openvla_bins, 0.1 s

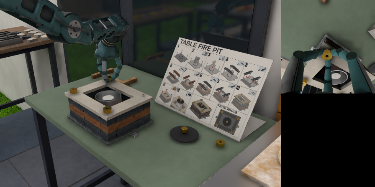R -134 -67 1229, 2 90 43, 76 27 -60, 23, tips 0 -24 150, 15 9 151, -16 9 152. Base. Camera 603, -2 -90 -44

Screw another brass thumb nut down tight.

128 128 128 129 164 145 11 128 130 127 126 127 125 130 127 125 128 128 128
